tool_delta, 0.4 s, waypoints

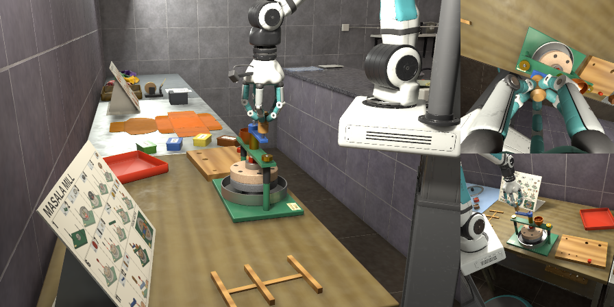R 84 248 1124, -1 100 8, 30 -8 95, 23, tips 0 -16 145, 17 -5 146, 12 17 145, -13 17 145, -17 -6 145. Base. Camera 1375, 0 30 95, 100 1 0

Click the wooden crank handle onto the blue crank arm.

R500499510500500500497t500528480i461513464m474467464r526468465l537513468 B500500500
